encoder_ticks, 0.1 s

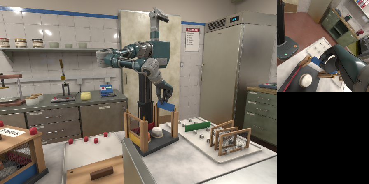R joints 53 71 -66 97 115 -70 -79, 440 -268 192, -1 1 -100, -7 100 1, 1, tips 14 38 124, 23 55 125, 6 54 125, -10 43 56, -22 42 51. Torso joints 891. Base. Camera 1026 -809 406, -82 53 -19, 55 84 -2
2656,2861,1300,3156,3352,1247,1152,1,14,38,124,23,55,125,6,54,125,-10,43,56,-22,42,51,891,0,0,2048

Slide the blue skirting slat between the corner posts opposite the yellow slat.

2635,2862,1306,3132,3392,1254,1104,0,13,49,120,22,50,123,5,48,122,-10,42,57,-21,41,51,891,0,0,2048
